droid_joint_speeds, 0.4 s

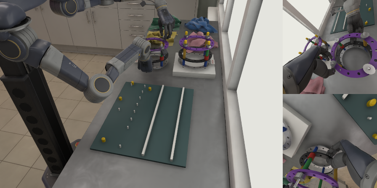R joints -4 54 -63 67 61 -64 153, 495 211 52, 12 94 -31, -3 -31 -95, 0, tips 15 39 123, 23 54 125, 6 52 126, -10 43 56, -22 42 51. L joints 58 85 -83 60 113 -75 -63, 566 350 147, 0 1 -100, -50 87 1, 35, tips 15 -22 124, 23 -72 125, 6 -72 125, -10 -39 63, -21 -39 58. Torso joints 650. Base. Camera 548 -823 641, -9 78 -62, 100 8 -4

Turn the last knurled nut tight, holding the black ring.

[-0.01, -0.01, 0.00, -0.02, 0.00, 0.01, -0.01, 1.00, 0.000, 0.000, 0.000, 0.000, 0.000, 0.000, 0.000, 0.000, 0.000, 0.000, 0.000, 0.000, 0.000, 0.000, 0.000, 0.33, 0.31, -0.50, 0.89, -0.76, 1.04, 2.32, 0.64, 0.000, 0.000, 0.000, 0.000, 0.003, 0.000, 0.000, 0.000, 0.000, 0.000, -0.002, 0.004, 0.000, 0.000, 0.000, 0.006, 0.000, 0.000, 0.000]
